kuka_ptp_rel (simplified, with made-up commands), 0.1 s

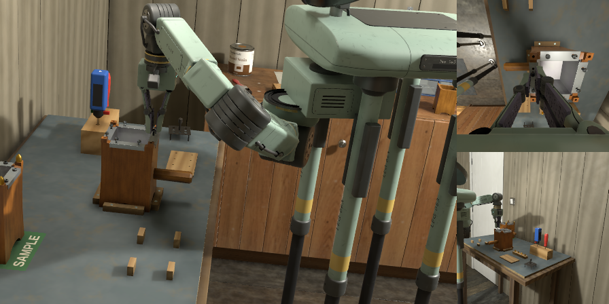R joints -58 112 56 124 52 103 -152, 528 -70 226, 0 0 -100, 97 -26 0, 8. Torso joints 618. Base. Camera 743 1423 816, -24 -89 -39, -97 21 10

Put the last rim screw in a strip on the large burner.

GRIP(0.0)
